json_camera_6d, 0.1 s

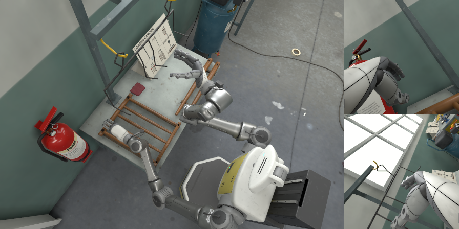R 15 -207 806, -96 -24 -14, 16 -87 47, 99, tips 9 -7 134, 25 108 136, 7 109 136, -11 109 132. L -376 63 1241, -65 -20 73, 53 58 63, 46, tips 13 -20 134, 25 -82 135, 6 -82 135, -11 -82 131. Base. Camera 1373, 9 -39 -92
{"right": {"position": [0.015, -0.207, 0.806], "rotation": [0.231, -0.427, -0.874, 0.155, -0.871, 0.466], "gripper": 0.099, "thumb": [0.009, -0.007, 0.134], "index": [0.025, 0.108, 0.136], "middle": [0.007, 0.109, 0.136], "ring": [-0.011, 0.109, 0.132]}, "left": {"position": [-0.376, 0.063, 1.241], "rotation": [0.548, -0.792, 0.269, 0.526, 0.576, 0.626], "gripper": 0.046, "thumb": [0.013, -0.020, 0.134], "index": [0.025, -0.082, 0.135], "middle": [0.006, -0.082, 0.135], "ring": [-0.011, -0.082, 0.131]}, "base": [0.000, 0.000, 0.000]}

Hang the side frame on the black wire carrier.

{"right": {"position": [0.015, -0.207, 0.806], "rotation": [0.231, -0.426, -0.875, 0.155, -0.871, 0.465], "gripper": 0.099, "thumb": [0.009, -0.006, 0.133], "index": [0.025, 0.108, 0.136], "middle": [0.007, 0.109, 0.136], "ring": [-0.011, 0.109, 0.132]}, "left": {"position": [-0.383, 0.072, 1.269], "rotation": [0.506, -0.784, 0.359, 0.591, 0.618, 0.518], "gripper": 0.045, "thumb": [0.013, -0.020, 0.134], "index": [0.025, -0.082, 0.135], "middle": [0.006, -0.082, 0.135], "ring": [-0.011, -0.082, 0.131]}, "base": [0.000, 0.000, 0.000]}
